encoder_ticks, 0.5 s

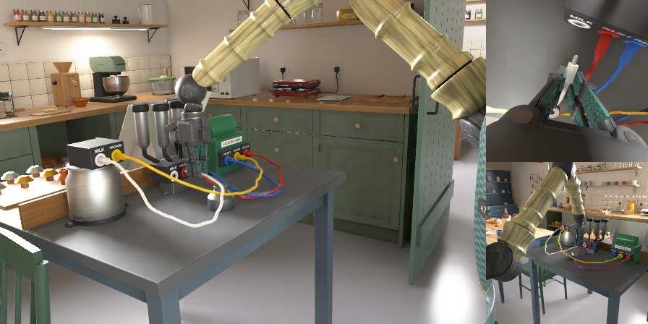R joints 142 21 -5 89 -17 -51 29, 787 -470 94, 0 0 -100, -59 -81 0, 14. Torso joints 535. Camera 626 769 433, 2 -97 -25, -100 -1 -4
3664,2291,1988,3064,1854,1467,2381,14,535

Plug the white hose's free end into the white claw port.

3638,2296,1993,3044,1856,1477,2374,0,535
